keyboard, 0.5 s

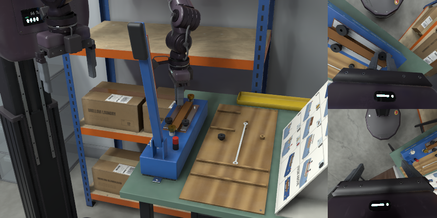R -232 352 843, 0 100 0, 72 0 69, 110. L 34 584 1187, -1 100 0, -20 0 98, 23. Base. Camera 676, -1 46 89, 100 3 0

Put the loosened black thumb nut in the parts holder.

L> d13 r28 s12 e33 x10
